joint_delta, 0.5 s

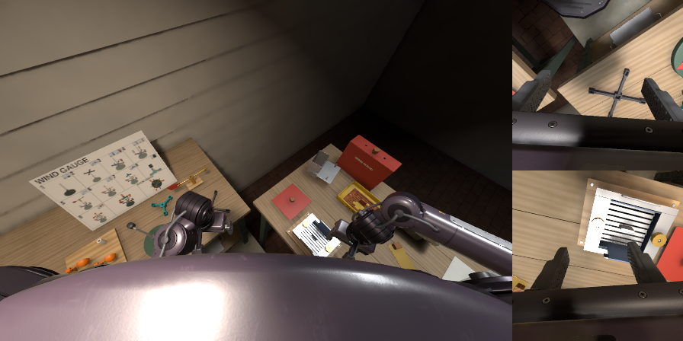R joints -11 73 -26 128 -69 -35 156, 246 -292 184, 0 0 -100, 54 84 0, 70. L joints -31 9 -16 135 -5 -103 23, 269 148 234, 0 0 -100, 0 100 0, 110. Torso joints 945. Base. Camera 122 -1 842, 54 1 -84, 1 -100 0

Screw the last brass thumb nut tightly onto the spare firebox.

done
